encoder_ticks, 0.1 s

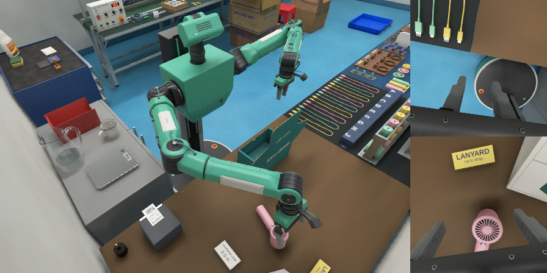R joints 99 27 -97 57 -89 79 -151, 822 -244 120, 26 0 -97, 2 -100 0, 109. L joints 140 75 -123 140 108 -91 63, 352 318 139, 0 1 -100, 2 -100 0, 40. Torso joints 513. Base. Camera 912 -649 931, -55 42 -72, 65 76 -5
3174,2350,945,2691,1033,2942,330,109,3638,2905,645,3645,3282,1012,2761,40,513,0,0,2048

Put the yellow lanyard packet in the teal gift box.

3165,2303,948,2605,1028,2931,292,109,3639,2905,646,3646,3283,1012,2762,40,513,0,0,2048
